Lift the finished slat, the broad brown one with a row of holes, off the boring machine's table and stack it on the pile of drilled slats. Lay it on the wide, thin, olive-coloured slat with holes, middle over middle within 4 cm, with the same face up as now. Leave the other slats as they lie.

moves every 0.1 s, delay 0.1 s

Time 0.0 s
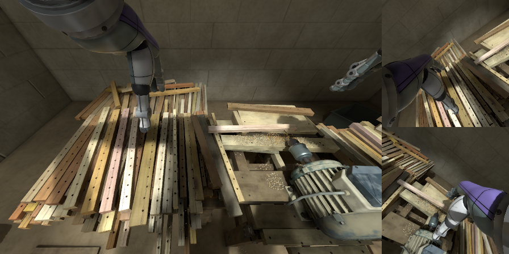C545 R581533302500600500501500600096t515488623i521606624m504606625r487607622e625515223 L482532300500600500500500400096t515512623i521394624m504394625r487393622e409501280

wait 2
R501501501500500501500
R503502503500501503500
R506503506500502504500
R507505508500502505500
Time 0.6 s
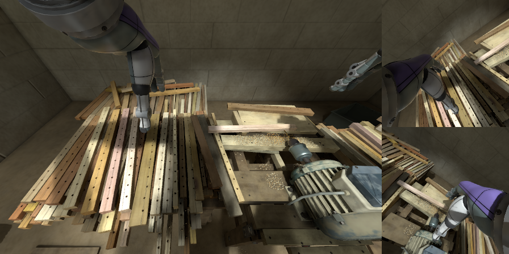C545 R582533302497600500502500600096t515488623i521606624m504606625r487607622e625517223 L482532300500600500499500400096t515512623i521394624m504394625r487393622e409501280

R509507510499503507500
R510509513499503509500
R511511515499503510500
R511515518499503511500
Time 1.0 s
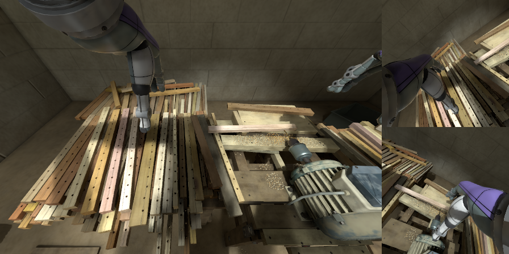C545 R586537307486599499505502600096t515488623i521606624m504606625r487607622e625521224 L482532300500600500499500400096t515512623i521394624m504394625r487393622e409501280

R510517521500503511500e500507502
R509520523499503511500
R507523525499503511500
R504525527499503511500e496546529 Le501500500
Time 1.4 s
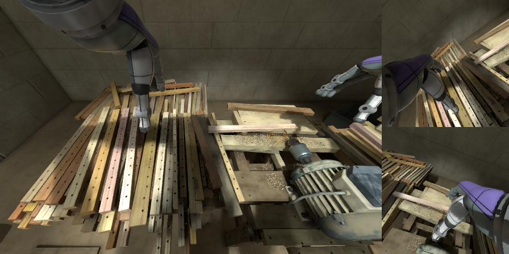C545 R589544316469595498509505599096t515488623i521606624m504606625r487607622e625522225 L482532300500600500499500400096t515512623i521394624m504394625r487393622e409501280

R500528530498502510500
R499537538497502512500e491570545 Le501500500
R497549549496503515500e494533543
R492562559495502517500e491524552
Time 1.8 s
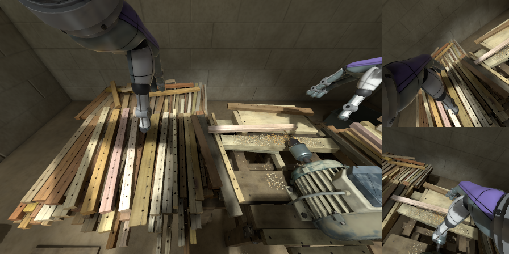C545 R589547322466594498509506599096t515488623i521606624m504606625r487607622e625520229 L482532300500600500499500400096t515512623i521394624m504394625r487393622e409501280

R486572567494502517500e478579568 Le501500500
R480575569494501515500e480547567
R476577568494501512500e471573570
R476575564494501508500e468564566
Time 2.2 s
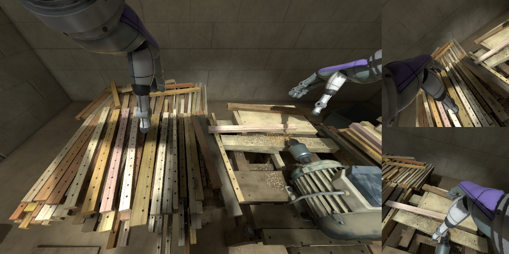C545 R586557337461592494508510599096t515488623i521606624m504606625r487607622e622522241 L482532300500600500499500400096t515512623i521394624m504394625r487393622e409501280

R481565555495502503500e469544555
R487545542497501497500e474515541
R496514530501500490500e483488526
R502501526503500488500e485482523
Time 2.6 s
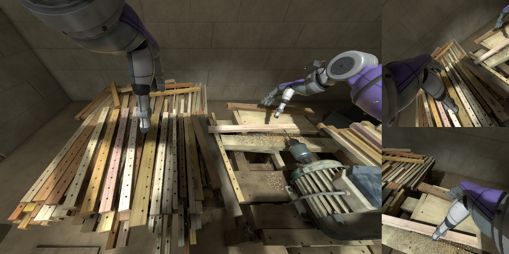C545 R580576357461591489508515599096t515488623i521606624m504606625r487607622e611536263 L482532300500600500499500400096t515512623i521394624m504394625r487393622e409501280

R506499525503500488500e485481521
R509496524503500487500e486479516
R512491521504501487500e487479515
R514487519504501488500e488480512
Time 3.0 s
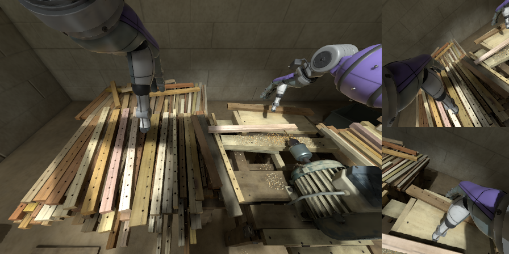C545 R584576367478597492510510599096t515488623i521606624m504606625r487607622e605528272 L482532300500600500499500400096t515512623i521394624m504394625r487393622e409501280

R514486516504501489500e490482509
R513486513504501490500e492485507
R513486511503501491500e492487506
R511488508502501493500e493489505
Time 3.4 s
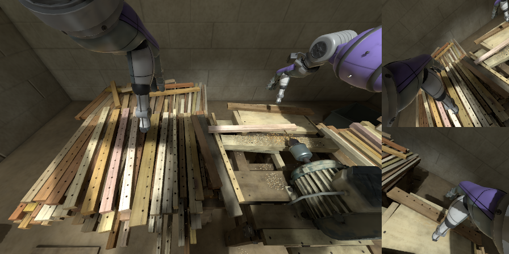C545 R590570374493600498512503599096t515488623i521606624m504606625r487607622e600521276 L482532300500600500499500400096t515512623i521394624m504394625r487393622e409501280

R508491506502501495500
R504494504502500497500
R502497501501500498500
hold
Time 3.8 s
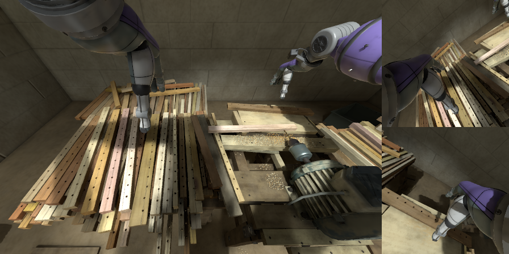C545 R594567377500600500513500599096t515488623i521606624m504606625r487607622e598518278 L482532300500600500499500400096t515512623i521394624m504394625r487393622e409501280

hold
R500507500t500501501i500499501m500498500r500498500
R500515499t500505501i500495501m500495500r500495500
R500524499t500504501i500495501m500495500r500495500
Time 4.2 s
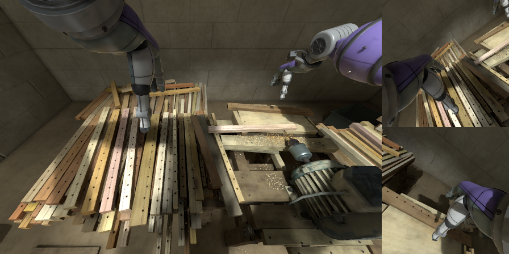C545 R594569376500600500513500599096t515489623i521604625m504605625r488605622e598518278 L482532300500600500499500400096t515512623i521394624m504394625r487393622e409501280

R500528499t500508501i500493501m500495500r500495500
R500530499t500507500i500494500m500495500r500495500
R501528499t500506500i500495500m500495500r500495500
R500525500t500505500i500496500m500495500r500495500
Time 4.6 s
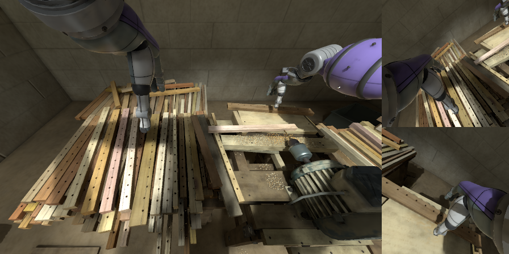C545 R594581376500600500513500599084t515498624i521596626m504598625r488598622e599522278 L482532300500600500499500400096t515512623i521394624m504394625r487393622e409501280

R500522500t500506500i500495500m500495500r500495500
R500518500t500506500m500495500r500495500
R500514500t500505500i500496500m500495500r500495500
R500510500t500505500i500495500m500495500r500495500e500508500
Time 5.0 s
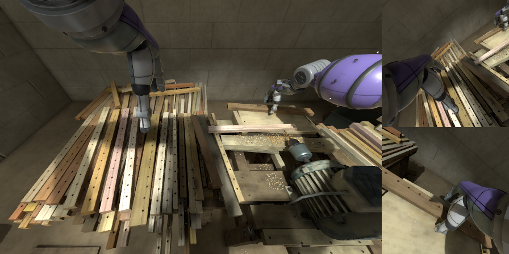C545 R594589376500600500513500599072t515504624i521590625m504592625r488592622e598526279 L482532300500600500499500400096t515512623i521394624m504394625r487393622e409501280

R500505500t500505500m500495500r500495500
R500503500t500505500i500496500m500495500r500495500
R500500500t500505500i500495500m500495500r500495500
Rt500504500i500495500m500495500r500495500
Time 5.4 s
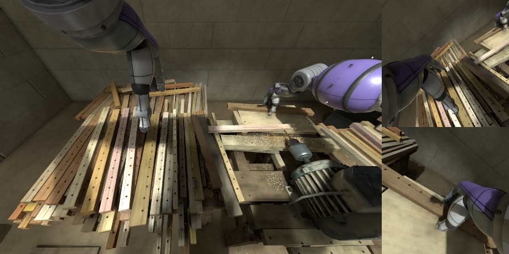C545 R594592376500600500513500599061t515510624i521585625m504586625r488586622e598528279 L482532300500600500499500400096t515512623i521394624m504394625r487393622e409501280

Rt500504500i500495500m500495500r500495500
R500500500t500504500i500495500m500495500r500495500
Rt500504500i500495500m500495500r500495500
Rt500504500i500495500m500495500r500495500
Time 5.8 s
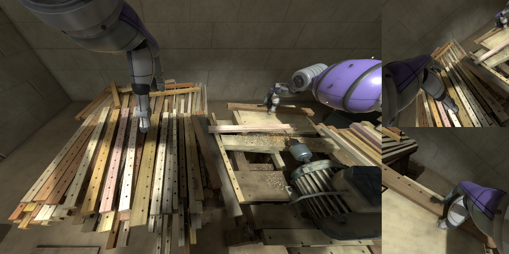C545 R594591376500600500513500599049t515515624i521579625m504580625r488580622e598528279 L482532300500600500499500400096t515512623i521394624m504394625r487393622e409501280

Rt500504500i500495500m500495500r500495500
Rt500504500i500495500m500495500r500495500
Rt500504500i500499500m500495500r500495500
Rt500504500m500495500r500495500
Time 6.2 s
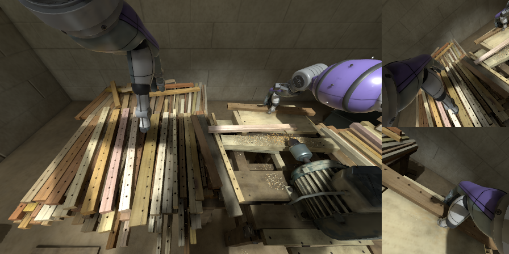C545 R594591376500600500513500599038t515520624i521573626m504573625r488573622e598528279 L482532300500600500499500400096t515512623i521394624m504394625r487393622e409501280

Rt499500500m500495500r500495500
Rt500506499i500495499m500499499r500496500
Rt501520495i500487497m500496498
Rt503533489i500481495m500493497r500496499
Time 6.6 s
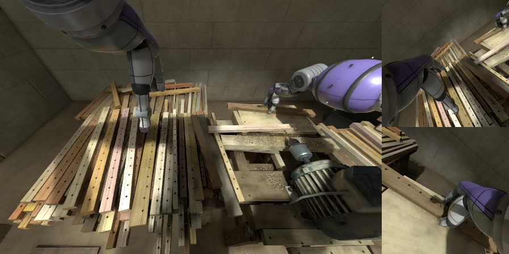C545 R594591376500600500513500599036t515520624i521571625m504571625r488569622e598528279 L482532300500600500499500400096t515512623i521394624m504394625r487393622e409501280

Rt503535488i499482495m500491497r500494498
Ri499481495m500490497
R500499500
R500495500
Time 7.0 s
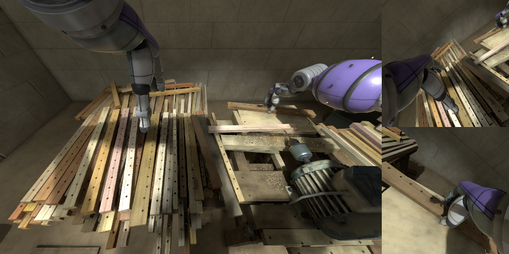C545 R594592376500600500513500599032t516523624i520570625m504570625r487569622e598528279 L482532300500600500499500400096t515512623i521394624m504394625r487393622e409501280

R500490500
R499482500
R498477499
R496475498
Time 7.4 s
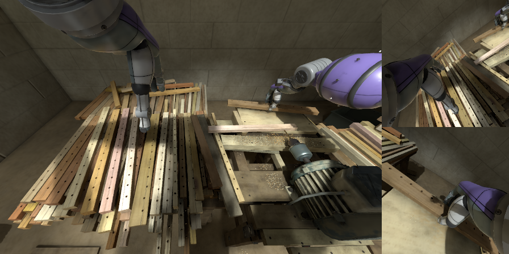C545 R593586376500600500513500599032t516523624i520570625m504570625r487569621e598526278 L482532300500600500499500400096t515512623i521394624m504394625r487393622e409501280

R495478498
R497487499
hold
hold
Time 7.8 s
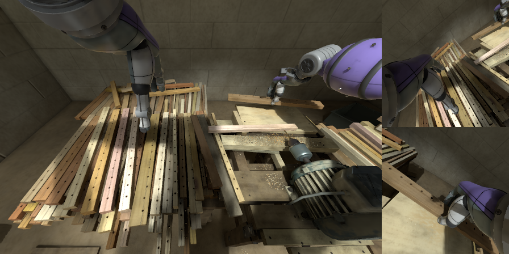C545 R592579375500600500513500599032t516523624i520570625m504570625r487569621e599521277 L482532300500600500499500400096t515512623i521394624m504394625r487393622e409501280

R500499500t501534488i500480494
hold
hold
hold
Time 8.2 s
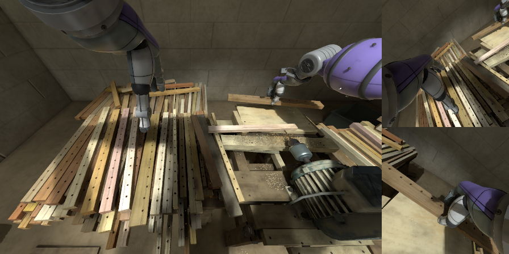C545 R592579375500600500513500599032t516523624i521570625m504570625r487569621e599521277 L482532300500600500499500400096t515512623i521394624m504394625r487393622e409501280

hold
hold
Rt500534488r501495499
hold
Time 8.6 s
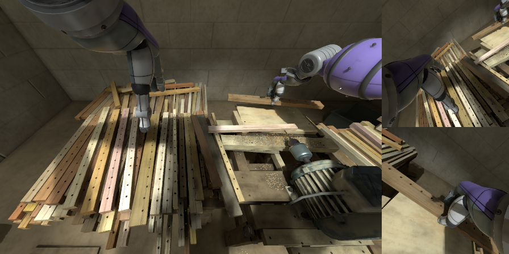C545 R592579375500600500513500599032t516523624i521570625m504570625r487569621e599521277 L482532300500600500499500400096t515512623i521394624m504394625r487393622e409501280

hold
hold
R506495482507497500500 L493498500
R511491463514492501500e547502449 L486495500
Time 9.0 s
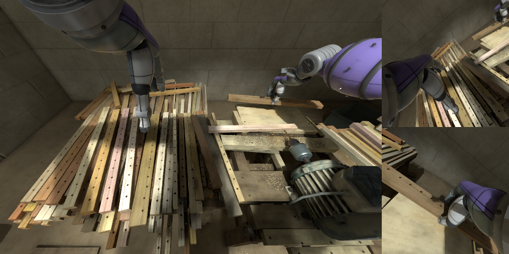C545 R592579375500600501513499599032t515523624i521570625m504570625r488569622e599521277 L482532300500600500499500400096t515512623i521394624m504394625r487393622e409501280

R507487451516489502500 L478492498
R498488451515488502500 L472491500
R493491451514487503500 L469491501
R491494452514487504500 L469490500
